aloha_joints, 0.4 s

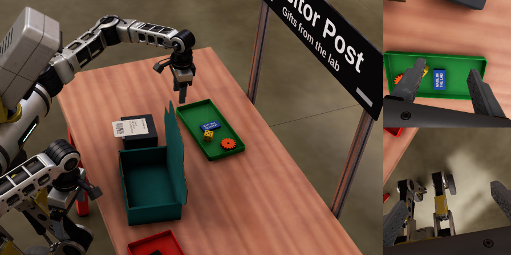R joints 142 55 -111 115 -55 98 -122, 337 -223 1072, 0 0 -100, 0 -100 0, 110. L joints 112 71 -98 90 -82 103 -128, 429 420 988, 0 -1 -100, -54 84 -1, 56. Torso joints 332. Base. Camera 814 -1048 2239, -16 72 -68, 96 27 6
[1.959, 1.234, -1.704, 1.567, -1.431, 1.805, -2.235, 0.51, 2.470, 0.953, -1.935, 2.015, -0.956, 1.715, -2.130, 1.00, 0.332, 0.000, 0.000, 0.000]

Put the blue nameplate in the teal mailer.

[1.732, 1.045, -1.750, 1.117, -1.478, 1.571, -2.358, 0.51, 2.470, 0.953, -1.935, 2.014, -0.956, 1.715, -2.130, 1.00, 0.332, 0.000, 0.000, 0.000]
